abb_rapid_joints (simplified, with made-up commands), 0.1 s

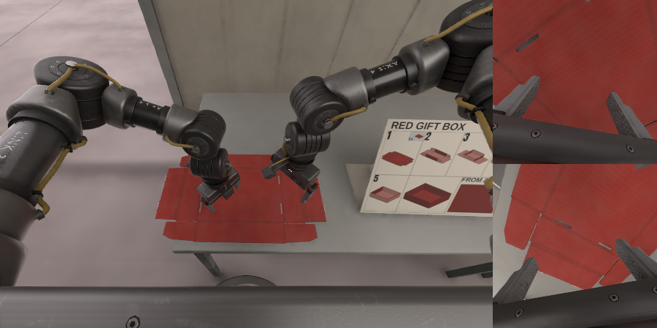R joints 99 16 -115 120 -65 -5 59, 425 -122 911, 2 1 -100, 74 67 3, 110. L joints 86 11 -112 112 -67 -17 52, 420 68 842, 7 -8 -99, 69 -72 10, 95. Torso joints 762. Base. Head 0 55. Camera 122 0 1447, 57 0 -82, 0 -100 0
T_ROB_R: MoveAbsJ [99.2,16.1,-115.2,119.6,-65.4,-4.7,58.9], v10, fine, tool0;
T_ROB_R: g_MoveTo 110.0;
T_ROB_L: MoveAbsJ [85.7,11.0,-111.7,111.9,-66.7,-16.8,52.3], v10, fine, tool0;
T_ROB_L: g_MoveTo 95.0;
Set_torso [761.8];
Set_base [0.0,0.0,0.0];
Set_head [-0.1,55.0];

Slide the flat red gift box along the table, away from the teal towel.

T_ROB_R: MoveAbsJ [97.2,13.4,-114.8,121.4,-66.4,-7.3,72.3], v150, fine, tool0;
T_ROB_L: MoveAbsJ [84.8,13.3,-109.7,110.2,-65.6,-14.8,57.8], v100, fine, tool0;
T_ROB_L: g_MoveTo 90.0;
